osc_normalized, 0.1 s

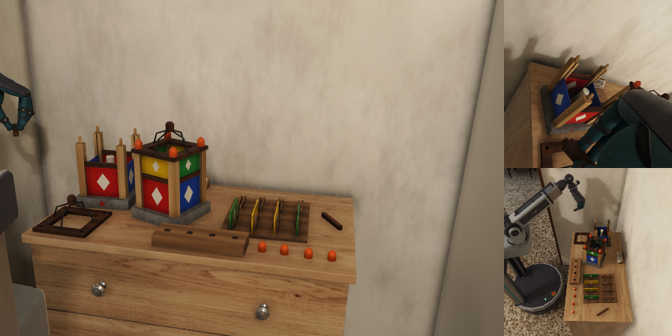R 601 101 1202, -4 0 -100, 59 -81 -3, 7, tips 14 36 122, 21 60 122, 4 56 123, -12 53 119, -28 55 107. Base. Camera -541 -407 1492, 94 -6 -33, -5 -100 3

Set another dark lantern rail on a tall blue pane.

[0.112, -0.085, -0.006, -0.005, -0.001, -0.093, 1.00, 0.000, 0.000, 0.000, 0.000, 0.000, 0.000, 0.000, 0.000, 0.000, 0.000, 0.000, 0.000, 0.000, 0.000, 0.000, 0.000, 0.000, 0.000]
